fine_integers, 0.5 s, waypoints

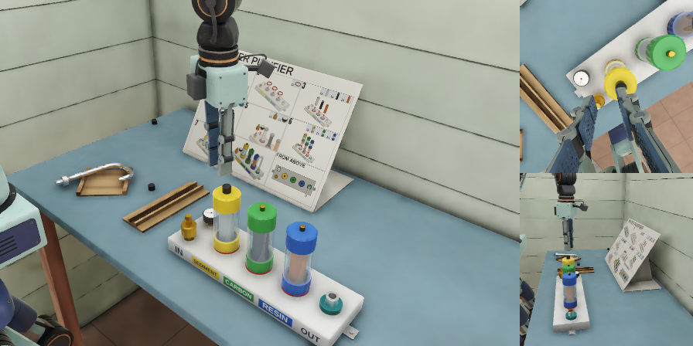R 360 -277 1062, 1 0 -100, -34 -94 0, 29. Base. Camera -163 -768 1471, 68 52 -52, 63 -78 4
35953,-27745,106162,-30942,5407,-127,2910,0,0,0

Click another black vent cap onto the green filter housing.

39700,-9037,99638,-31066,4513,-21,3501,20,-1,0
